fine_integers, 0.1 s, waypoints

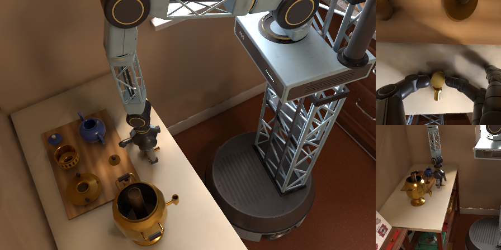R 571 -24 787, -1 -2 -100, 9 -100 2, 31, tips 0 -29 158, 30 111 167, 0 25 160, -30 111 168. Camera 646 802 2077, -17 -56 -81, -94 34 -4
57098,-2412,78713,31195,1359,-103,3078,0,-2936,15766,3034,11093,16721,0,2472,16034,-3034,11074,16769

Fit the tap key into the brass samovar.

57029,-2251,78799,31352,1236,-305,2731,0,-2836,15766,3034,10893,16821,0,2372,16034,-3034,10974,16868
